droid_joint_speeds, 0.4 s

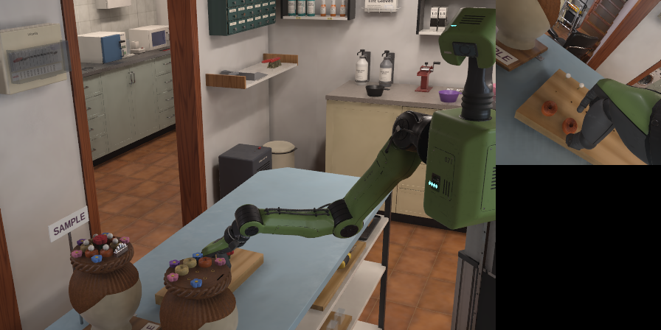R joints 17 27 86 -78 47, 546 -417 869, 0 0 -100, 66 -75 0, 29, tips 15 16 124, 15 77 125, 7 44 74, -10 40 66. Torso joints 762. Base. Camera 979 1012 1734, -33 -88 -33, -93 36 -3

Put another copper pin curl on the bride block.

[-0.03, -0.03, -0.11, 0.15, -0.04, 0.79, 0.000, 0.011, 0.000, 0.000, -0.017, 0.000, 0.000, 0.000, 0.000, 0.000, 0.000, 0.000, 0.000, 0.000, 0.000, 0.000]
